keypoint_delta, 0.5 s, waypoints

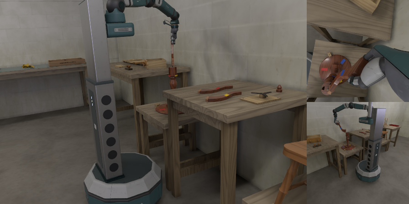R 158 73 2118, -12 76 -64, 9 65 75, 14, tips 16 25 124, 16 62 125, 7 45 62. Base. Camera 1154, -2 26 97, 100 6 0

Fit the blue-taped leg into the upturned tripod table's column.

R495500501502508509500492490t501521494i502479492m500500501 B500500501
